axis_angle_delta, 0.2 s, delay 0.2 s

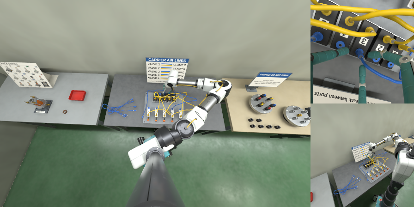R 444 -373 110, 5 15 -99, 57 81 15, 40, tips 0 -39 200, 17 10 200, -17 10 200. Base. Head -28 69. Camera 24 -38 1138, 32 -16 -93, -46 -89 0

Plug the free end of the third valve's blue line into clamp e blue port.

position: 0.0 0.0 2.7; gripper: 4.5; thumb: 0.0 -0.7 0.0; index: 0.0 0.0 0.0; middle: 0.0 0.0 0.0
base: 0.0 0.0 0.0
